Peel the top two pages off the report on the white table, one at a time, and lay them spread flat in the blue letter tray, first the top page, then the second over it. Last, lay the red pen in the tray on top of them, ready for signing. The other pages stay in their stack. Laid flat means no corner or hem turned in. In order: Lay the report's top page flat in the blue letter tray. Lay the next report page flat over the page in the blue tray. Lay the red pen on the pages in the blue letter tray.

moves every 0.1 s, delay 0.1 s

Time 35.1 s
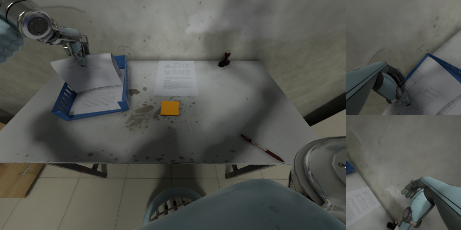C555 R554496349500600500466500594108t516523626i525655627m507655627r489656622l472656603e606508287 L409562358479598495524500403029t516433628i525388628m506388628r489390623l472389608e391538261

L501499499500500501500t500505500r500492499l501491498
Lt500504500m500497500
L500500499
hold
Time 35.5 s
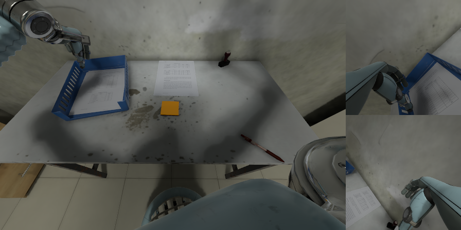C555 R554496349500600500466500594108t516523626i525655627m507655627r489656622l472656603e606508287 L409562358477597495524500403044t516441629i525380627m506380627r489380622l473377606e391537261

L500500499t500500499
hold
Lt500501500
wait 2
R500497499 L500497499
R501491498e500493499 L500491499e503499500
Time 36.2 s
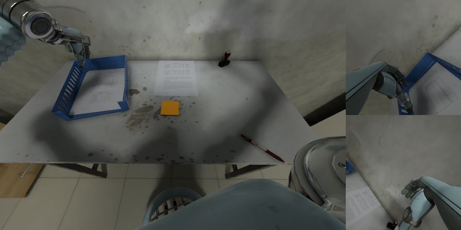C555 R554495349500600500466500594108t516523626i525655627m507655627r489656622l472656603e605508287 L409562358477597494524500403045t516442628i525380627m506380627r489380622l473377606e391537261

R501484497501500500500e501485496 L500483499e507496500
R501476496e499481499 L500476498501500500500e509491500
R500473498e495480505 L501473499e510488500
R500475500e496479503 L500475500e510485500
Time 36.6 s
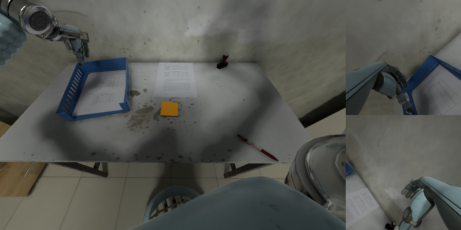C555 R554494351500600501466499594108t516523626i525655627m507655627r489656622l472656603e603507291 L408560361477597495524501403045t516442628i525380627m506380627r489380622l473377606e393540264

R500477500e498478499 L500477500e509484499
R500479499e500479497 L500479499e508484498
R499479500e500479497 L500480499e508484498
R500479501e500478497 L500479500e508483499
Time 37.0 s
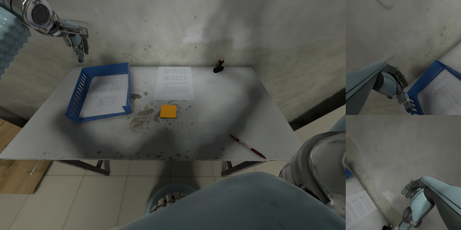C555 R552494355500600501466499594108t516523626i525655627m507655627r489656622l472656603e601507294 L407560365477597495524501403045t516442628i525380627m506380627r489380622l473377606e395543268

R500479501e499479498 L500480500e508484499
R499481501e500480498 L500481500e508485499
R499482501e501480496 L500483501e509486499
R499486501e503480493 L499487500e509488499
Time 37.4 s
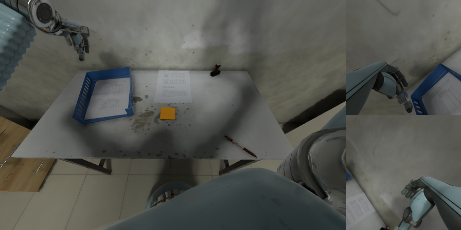C555 R551494360500600501466500594108t516523626i525655627m507655627r489656622l472656603e600507297 L406560369477597495524501403045t516442628i525380627m506380627r489380622l473377606e398546271

R499493501500500500500e503487495 L500493500499500500500e508496500
Re501496498 L500500500e505503501
R500500501
hold
